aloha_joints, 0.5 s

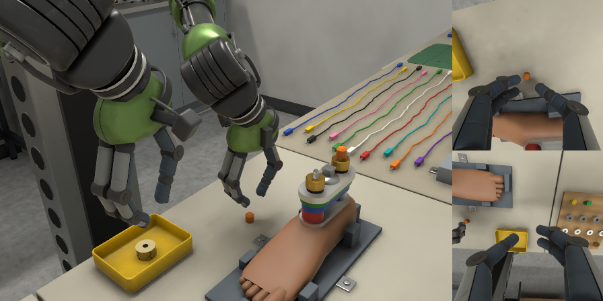R joints 14 14 87 40 -112 79, 528 -265 192, 0 0 -100, 15 -99 0, 28, tips 0 -23 146, 12 22 147, -12 23 146. L joints -38 20 56 -35 -92 -64, 485 -21 60, -1 -4 -100, 27 96 -4, 24, tips 0 21 145, 12 -20 146, -12 -20 147. Torso joints 843. Base. Camera 865 -500 464, -60 65 -47, 75 66 -4
[-0.663, 0.357, 0.969, -0.604, -1.602, -1.117, 0.19, 0.000, 0.021, 0.145, 0.012, -0.020, 0.146, -0.012, -0.020, 0.147, 0.243, 0.240, 1.518, 0.697, -1.963, 1.384, 0.22, 0.000, -0.023, 0.146, 0.012, 0.022, 0.147, -0.012, 0.023, 0.146, 0.843, 0.000, 0.000, 0.000]

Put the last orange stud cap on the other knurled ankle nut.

[-0.663, 0.437, 0.713, -0.608, -1.457, -1.017, 0.19, 0.000, 0.021, 0.145, 0.012, -0.020, 0.146, -0.012, -0.020, 0.146, 0.243, 0.240, 1.519, 0.697, -1.963, 1.384, 0.22, 0.000, -0.023, 0.145, 0.012, 0.022, 0.147, -0.012, 0.022, 0.147, 0.843, 0.000, 0.000, 0.000]
